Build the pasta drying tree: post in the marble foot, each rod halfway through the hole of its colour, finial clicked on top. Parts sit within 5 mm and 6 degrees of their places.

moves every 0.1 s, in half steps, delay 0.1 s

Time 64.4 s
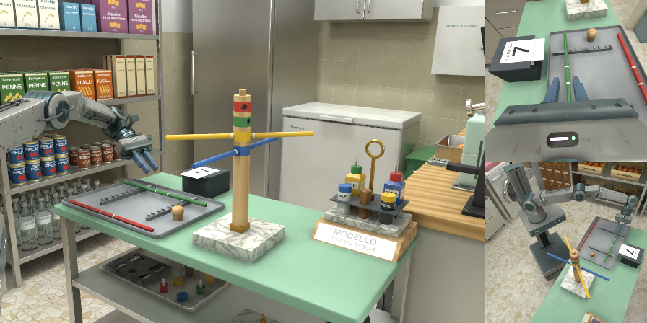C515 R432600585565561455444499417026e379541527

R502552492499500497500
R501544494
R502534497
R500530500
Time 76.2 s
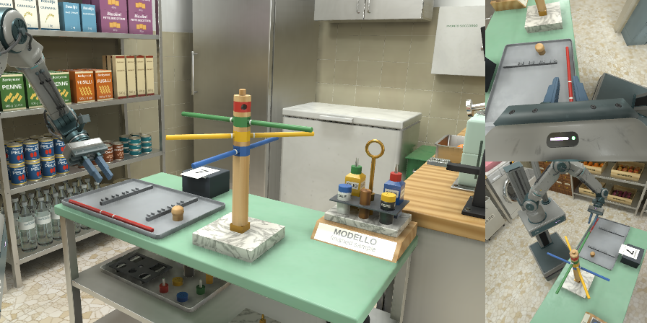C515 R406594542564562455443500418026e366495507

R468528516
R483516509
hold
hold
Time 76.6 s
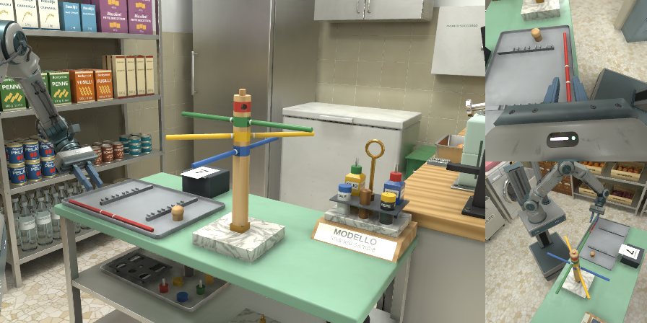C515 R400599545564562456443500417026e364499510

hold
hold
R501500498500502500500
B500500501
R502500497 B501500503
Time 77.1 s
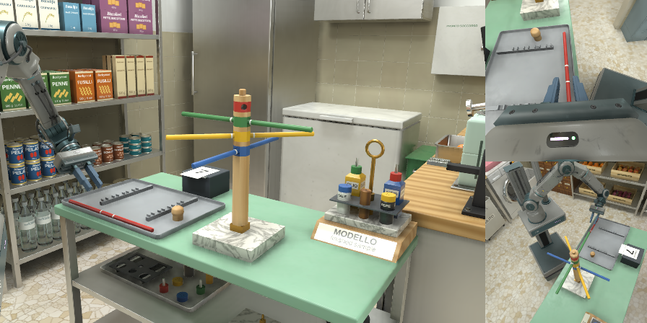C515 R400599545564562455443500418026e365499510

R500498496 B503500506
R498498495 B504500510
R499500493500502500500 B504500512
R502500489500504500500 B505500514
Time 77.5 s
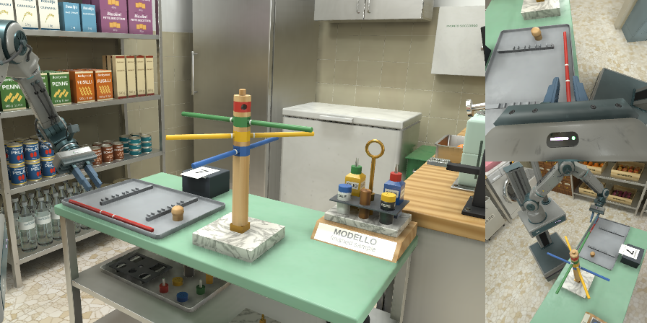C515 R399599546565562456444500417026e364498510

R505500487500504500500 B506500515
R509500485500504500500 B507500517
R512500481500506500500 B507500518
R513500480500508500500 B508500520
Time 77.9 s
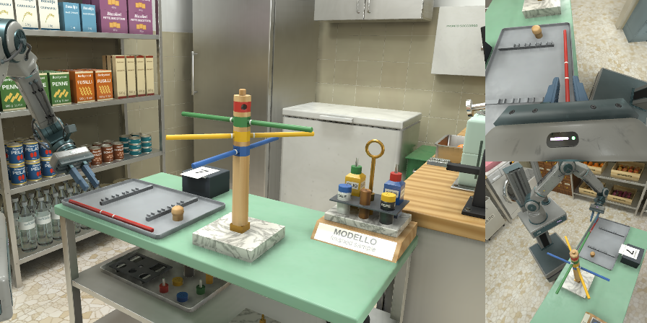C515 R397599546565562457445500416026e363497511

R514500478500508500500 B509500522
R515500478500508500500 B509500523
R516498477500508500500 B509500524
R518498476500508500500 B510500524
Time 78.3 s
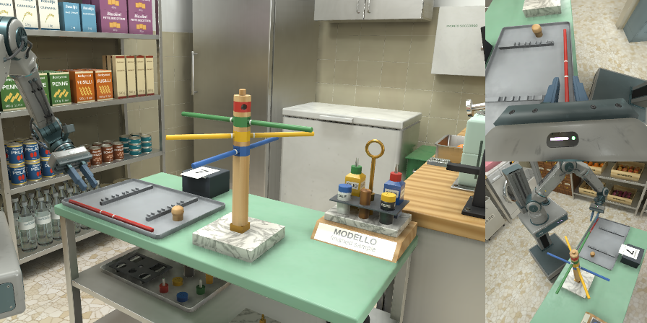C515 R396599547566562458446500416026e363496513

R521500476500508500500 B510500524
R524502476500510500500 B510500524
R523500475500510500500 B509500524
R522498474500510500500 B509500524
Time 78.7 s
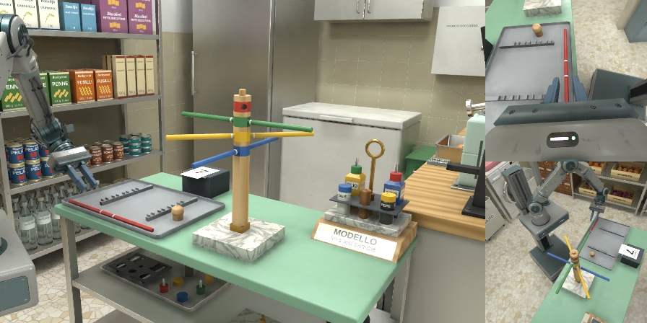C515 R396599547566562458446500416026e364495514

R522500474499510502500 B509500523
R521500476499508501500 B509500522
R522500477500508500500 B509500521
R521500478500508500500 B508500520
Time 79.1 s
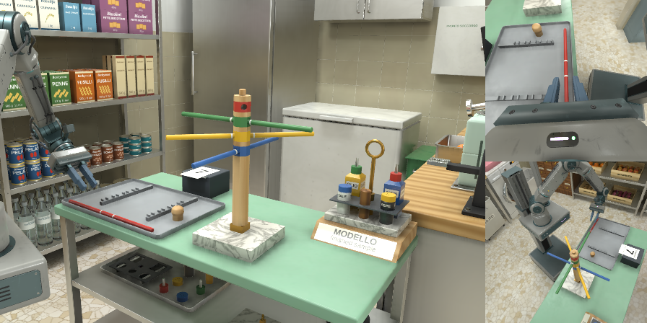C515 R396599546566562458446499416026e364493516

R523500480500508500500 B507500518
R521500482500508500500 B507500516
R519498482500508500500 B506500514
R516500485500508500500 B505500512
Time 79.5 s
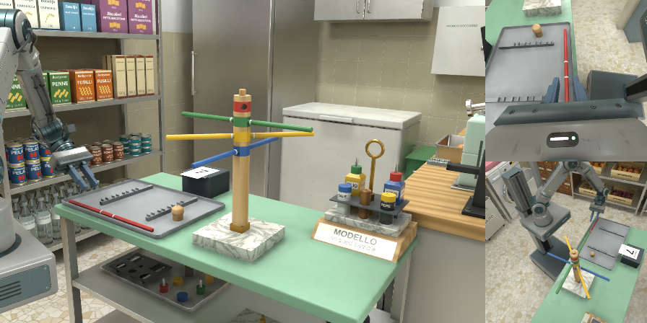C515 R397599546565563457446499416026e365492518

R515500487500506500500 B504500510
R515500489500504500500 B503500507
R515500492500504500500 B502500505
R510500494500504500500
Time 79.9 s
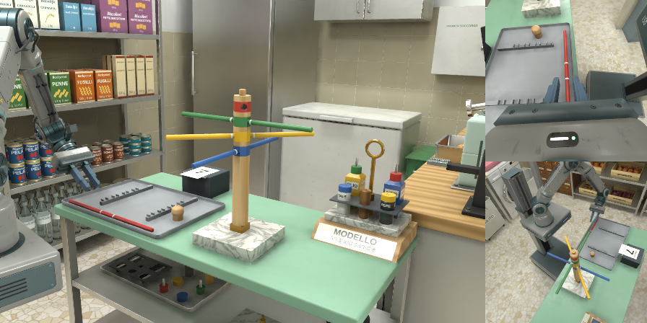C515 R399599546565563457445499417026e365491518

R509500495
R507500496500502500500
R506498498
hold
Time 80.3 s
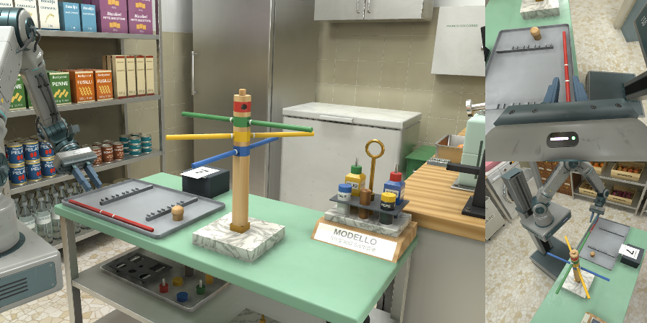C515 R400599545564563455443499418026e366491519

R501500502
hold
R500500500
hold
hold
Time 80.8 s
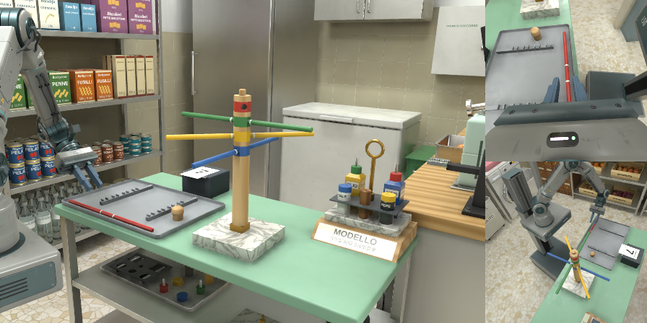C515 R400599545564563455443499418026e367491519

hold
R505512493494500502474
R509524489490500506500
R514536485487500509500
R514538485485500510500
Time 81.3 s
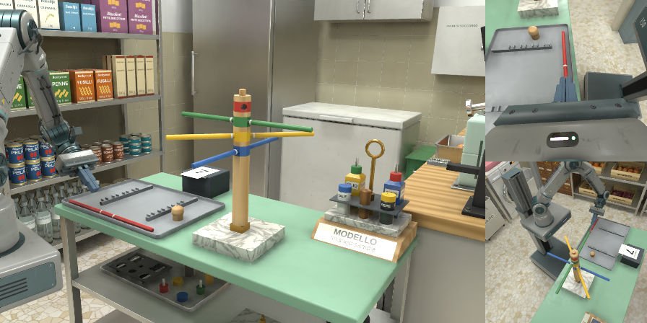C515 R401601544563562453443495418000e368493520

R511536485487500509500
R508532491491498505500
R503526495494498502500
R503520497
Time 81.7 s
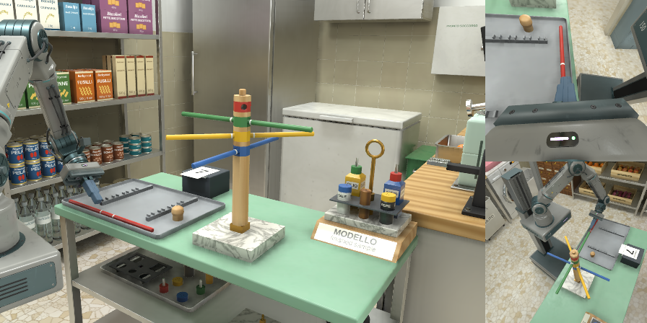C515 R404609541559561447444484419000e370498525

R502518499
R502516499
R500512500
hold
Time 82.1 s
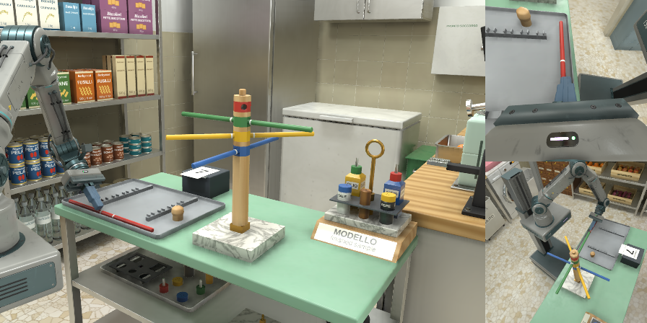C515 R404612541560560447444483419000e370501527

R500508500500500503500
hold
hold
R505508509
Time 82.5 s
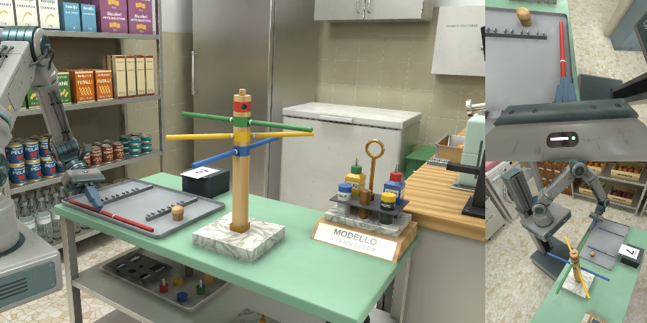C515 R404612541559560447444483419000e371501527

R512506516
R514506519
R513506518
hold
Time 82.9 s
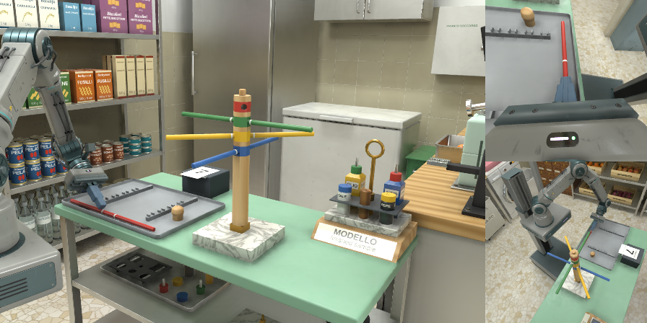C515 R406613544559560446444482419000e372503529

R503504503
R500496500
R500490500500500500524
R500482500
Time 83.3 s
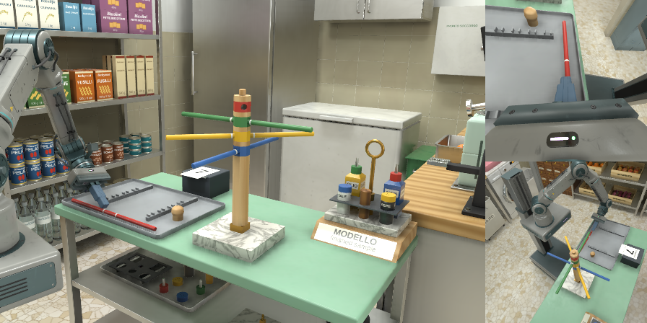C515 R407612545559560447444482419000e372502528

R500482500502500499500
R497486500507500496500
R493492498510500494500
R489494499512500490500
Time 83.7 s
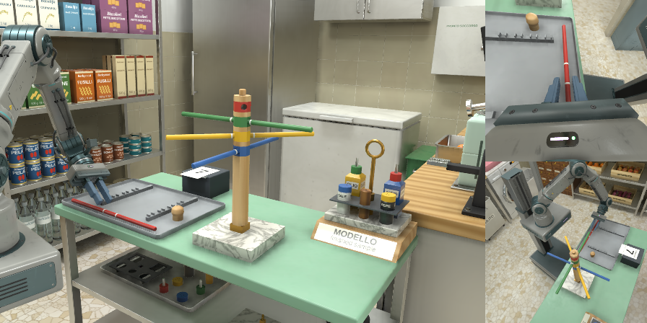C515 R406609545560561448444485418024e372500527

R487494501514500488500
R490496501512502490500
R493496498511500491500
R497498500
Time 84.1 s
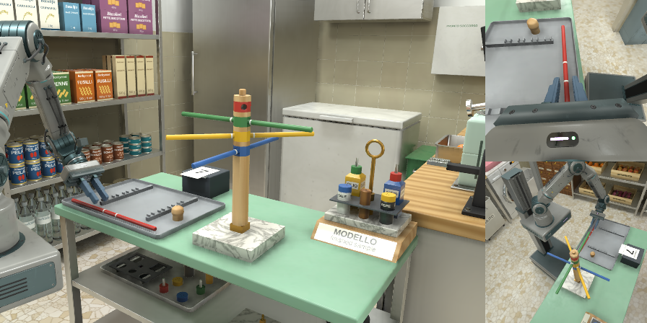C515 R404608545564561453443497418024e367498525

R497498500502500499500
R500500500
hold
R502502499
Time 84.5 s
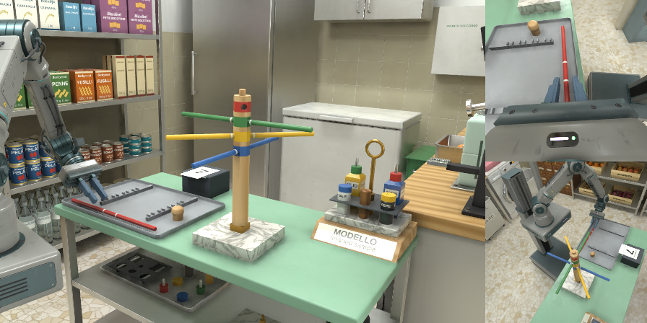C515 R404608545566560455443500418024e366498524

R501512502
R501522502499500498500
R501528502
R500528500
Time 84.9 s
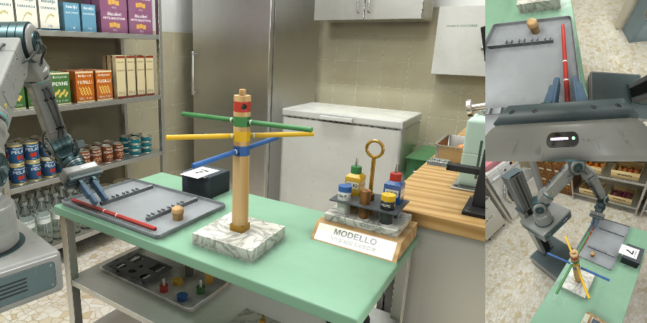C515 R404610545566560454443500418024e366499526

R500526500
R500522500
R500514500
hold
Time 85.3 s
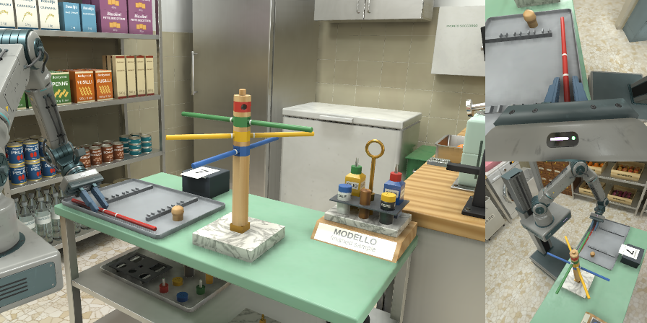C515 R404615545566559454443500418024e365503529

hold
R502490499
R502470499
R502448499
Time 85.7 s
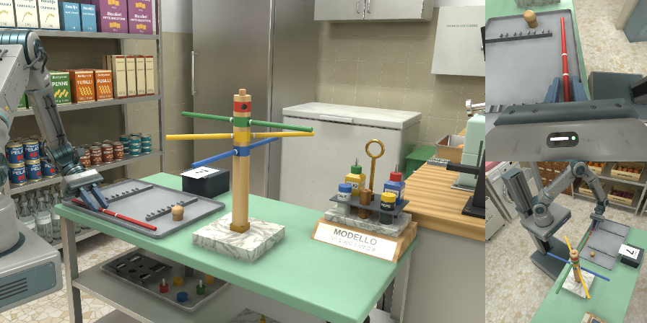C515 R404615545566559454443500418024e365503528

R500440500
R500448500
R502462499
R502480499
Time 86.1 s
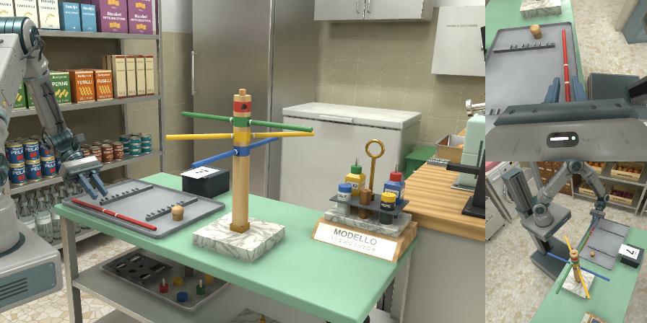C515 R404603545566560455443500418024e367494522

R500492500
hold
hold
R500520500500500500503
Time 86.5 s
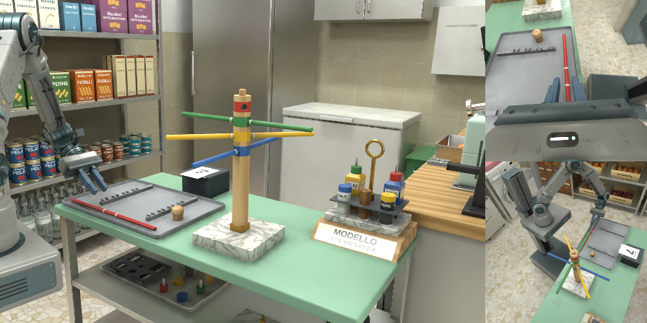C515 R404601545566560454443500418024e367494521

R498538501
R498544501
R498538501501500502500
R500534500
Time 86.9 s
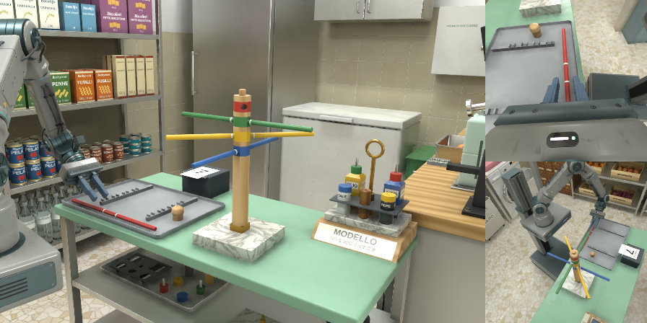C515 R404608545566560454443500418027e366499525

R500530500
R500526500
R500524500
R500514500
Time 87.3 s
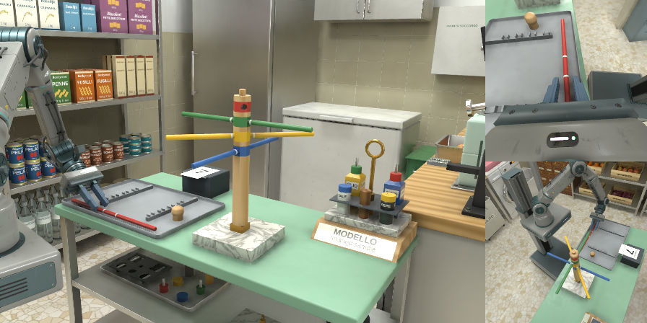C515 R404614545566560455443500418027e366503528

hold
R500504497
hold
hold
R500502500500500500500
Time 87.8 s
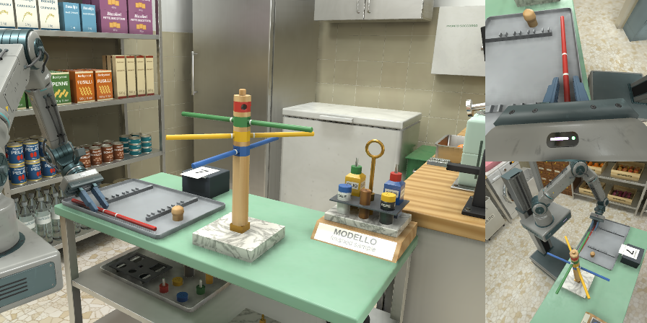C515 R404615546566560455443500418027e366503528

R502500499499500498482
R502498499
hold
hold
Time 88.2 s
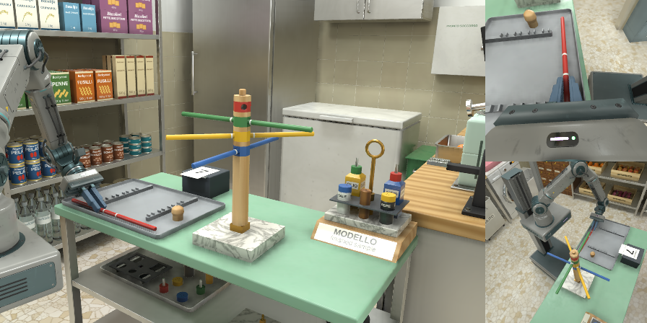C515 R404615546566559454443500418011e365503529

hold
hold
R502478499500500500497
R504452502502500499500
R519430510505504496500
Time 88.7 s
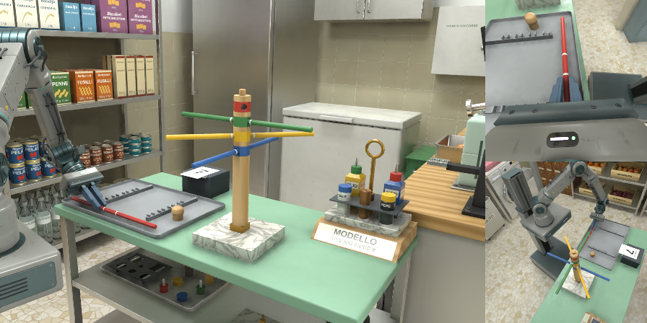C515 R404610546566559455443500418011e366500526

R538422520506508492500
R563426533509512487500
R577432540513514481500
R583436544513516478500
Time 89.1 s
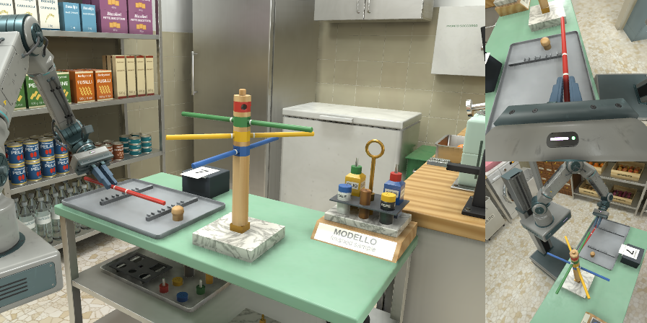C515 R416595552568557453437511423011e370495522

R585436546513516478500
R585436546514516480500
R586436544516516478500
R586438544514516477500
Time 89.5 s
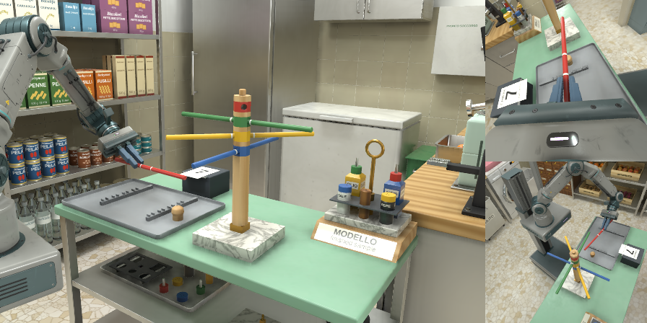C515 R433581562570551451432529433011e375496524

R585438546513516478500
R583438544514516480500
R585436543514516480500
R585436543513516478500
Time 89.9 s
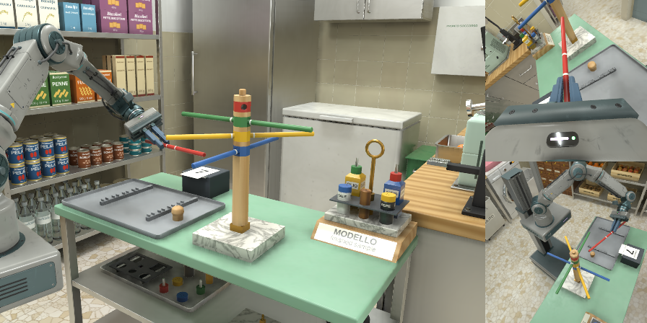C515 R451568571571546447430546446011e382503528

R583438544513516478500
R583438544516514478500
R584438541514514480500
R569448530511512482500
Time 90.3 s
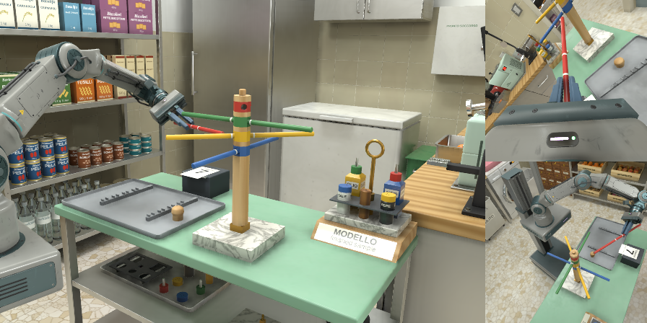C515 R468555581571541443432561459011e393516535

R553460518508508488500
R543462510506506489500
R544460502508508488500
R547456475511514482500
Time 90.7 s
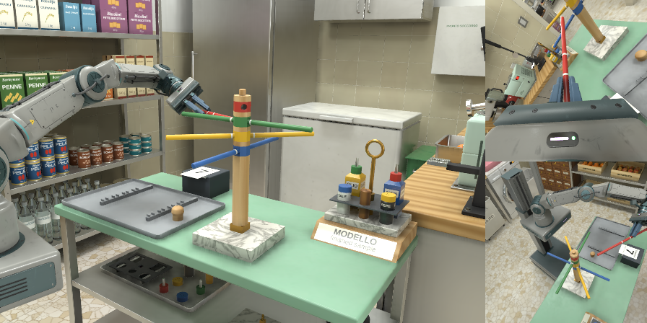C515 R478547584571539441435569468011e403530537

R548446445514518477500
R540442431516518476500
R533452437516516478500
R526466454511512482500
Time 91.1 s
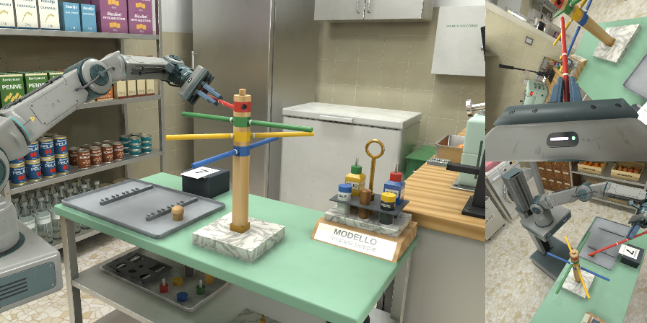C515 R487536572569534436444581484011e405518532

R519474467506508489500
R510488484503504495500
R503496495502502499500
hold
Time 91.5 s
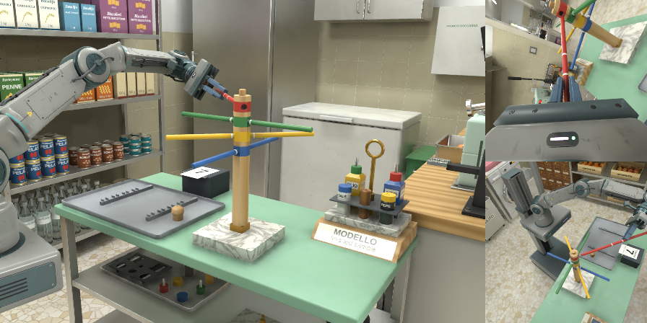C515 R490533567568532434448585488011e405515530

hold
R498498491e486490499
R496494480497500500500
R497494476
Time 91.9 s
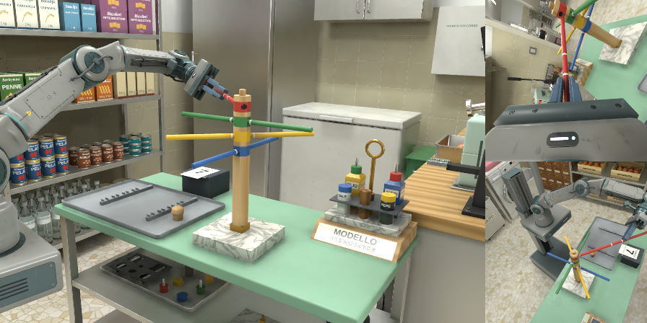C515 R490533566568532434448585488011e404514530

R502498477
R504500480
R503500482
R504500480
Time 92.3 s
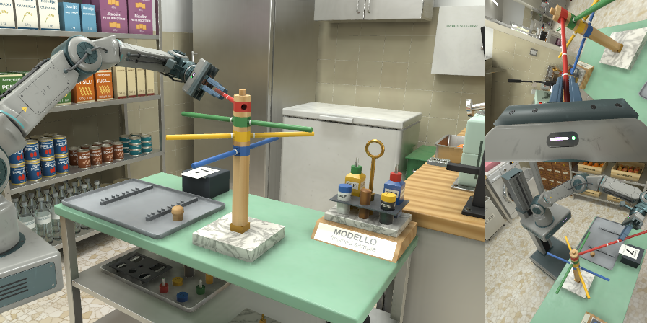C515 R490532561568532434448585488011e401507527

R506500482
hold
R499500496
R499500498
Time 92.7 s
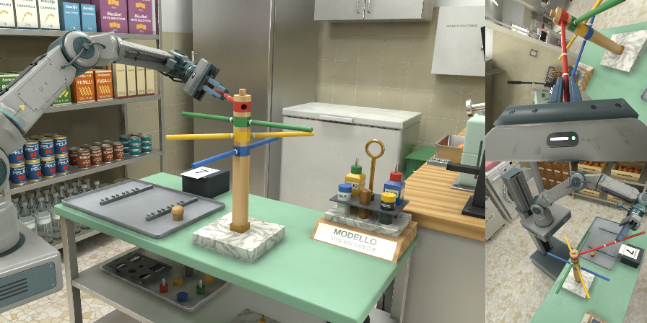C515 R491532558568532434448585488011e400505526

hold
R500500497
R504500486500502506500
R506500471496502511500
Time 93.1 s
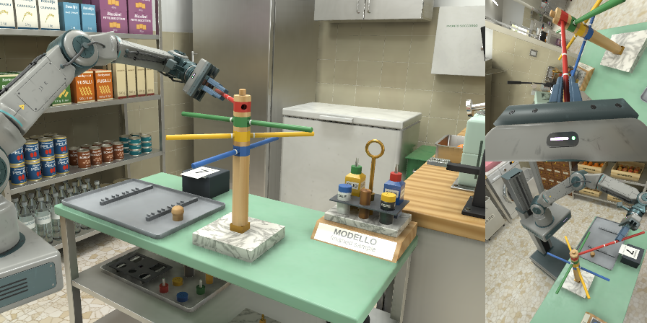C515 R491532557567533433447584488011e400504525

R510500454496500517500
R514498446496500520500
R513498441497500521500
R514500440496500522500
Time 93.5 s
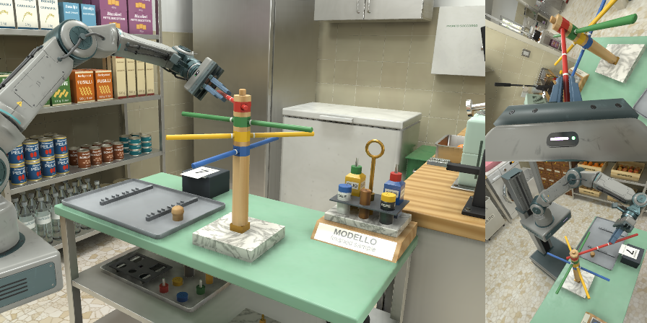C515 R494532547562539432436576485011e401497519

R513498439496500522500
R514498440496500522500
R514498440496500522500
R513498439494500524500
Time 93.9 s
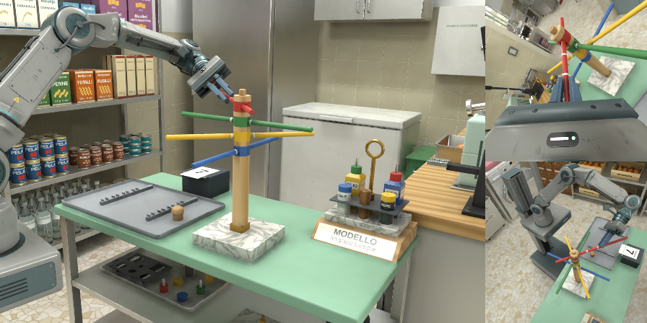C515 R497532534555547431425563483011e404491512

R513500439494500524500
R514498440496500522500
R512498447496500520500
R509498452496500517500
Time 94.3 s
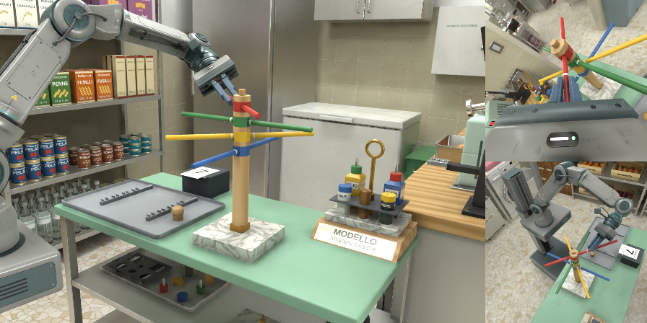C515 R500532521547553429415549481011e407487505

R507500462496500514500
R505498472498500510500
R504498483
R500500494498500501500
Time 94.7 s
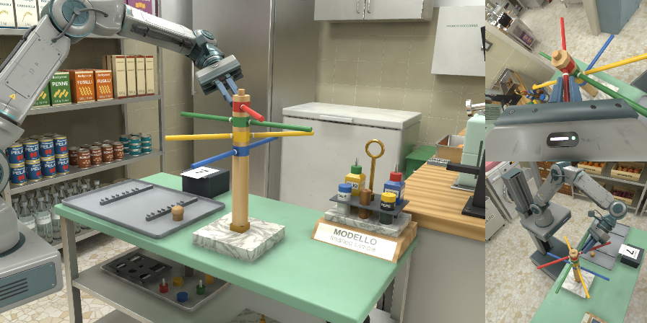C515 R501532515543555428412542480011e408485502

R500500500
hold
hold
R500498500500500500515
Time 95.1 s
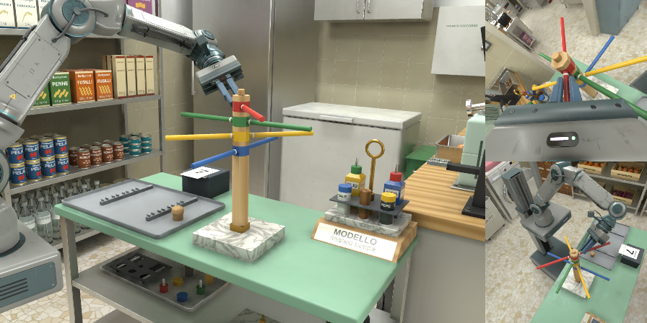C515 R501532515543555428412542480011e408485502

hold
hold
hold
hold
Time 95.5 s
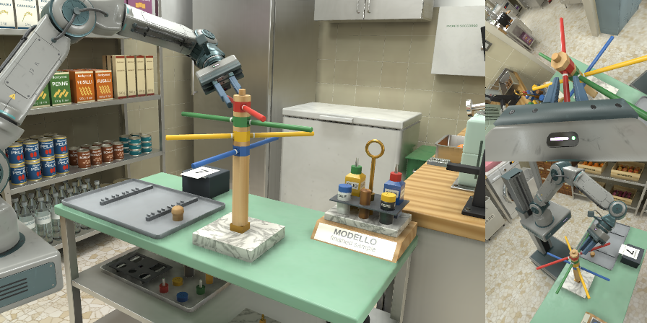C515 R501532515543555428412542480026e408485502

hold
hold
hold
hold
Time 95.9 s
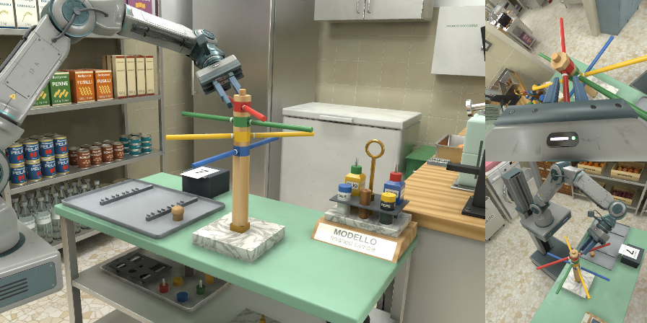C515 R501532515543555428412542480026e408485502

hold
hold
R487484509
R470470521500496503524
R448468537500488506500
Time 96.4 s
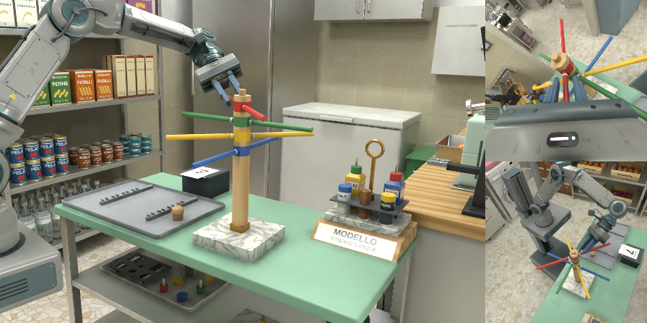C515 R498529517543555428412541479026e407484502

R430478550499478511500
R416492559499470514500
R413504562497466515500
R418522555499464517500
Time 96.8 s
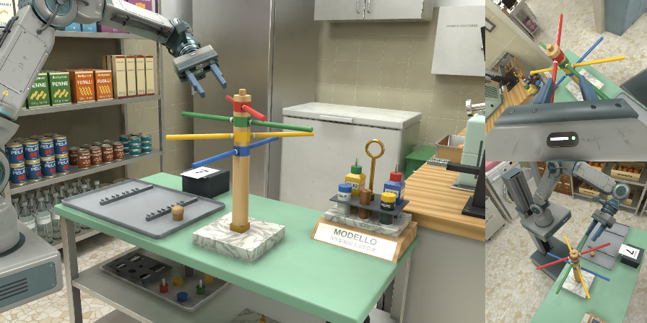C515 R482526529551559437414533461050e396478498

R425540551499464517500
R435558541499466517500
R442574534497466518500
R447590527499464520500
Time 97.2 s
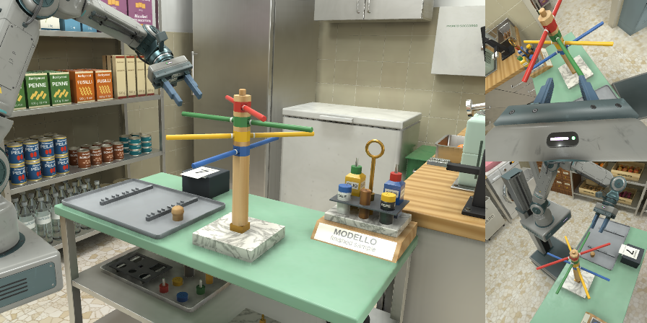C515 R467538538558565451424522439050e390474494

R452598523500464518500
R453602522499464517500
R456602520499464517500e490500506
R462600514500464518500
